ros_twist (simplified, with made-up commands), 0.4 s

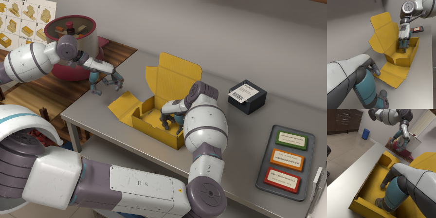R 706 -148 23, 0 1 -100, -4 100 1, 22, tips 21 28 153, 22 86 155, 9 55 93. L 666 169 86, -9 -22 -97, -83 56 -5, 33, tips 23 -21 138, 24 -95 140, 8 -54 93. Base. Camera -144 -808 1085, 58 48 -66, 63 -78 -2

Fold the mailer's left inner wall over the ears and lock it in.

right_twist: {linear: {x: 0.000, y: 0.000, z: 0.000}, angular: {x: 0.00, y: 0.00, z: 0.00}}
right_gripper: {position: 0.023}
right_thumb: {thumb_x: 0.000, thumb_y: 0.000, thumb_z: 0.000}
right_index: {index_x: 0.000, index_y: 0.003, index_z: -0.002}
right_middle: {middle_x: 0.000, middle_y: 0.000, middle_z: 0.000}
left_twist: {linear: {x: -0.056, y: 0.050, z: -0.024}, angular: {x: -0.12, y: 0.23, z: 1.08}}
left_gripper: {position: 0.033}
left_thumb: {thumb_x: 0.000, thumb_y: 0.000, thumb_z: 0.000}
left_index: {index_x: 0.000, index_y: 0.000, index_z: 0.000}
left_middle: {middle_x: 0.000, middle_y: 0.000, middle_z: 0.000}
cmd_vel: {linear: {x: 0.000, y: 0.000}, angular: {z: 0.000}}
